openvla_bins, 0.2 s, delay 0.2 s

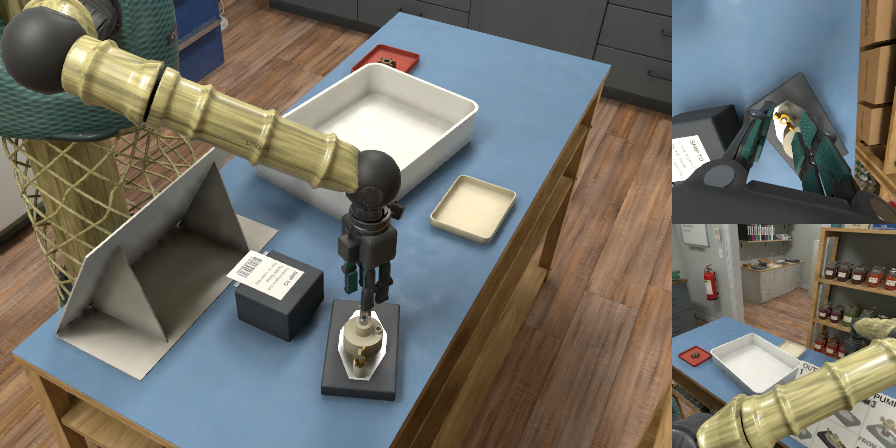R 51 107 1215, 0 75 67, 55 56 -62, 34. Base. Camera 989, 0 -75 -67

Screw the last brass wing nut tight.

128 130 130 128 70 76 77 128 128 128
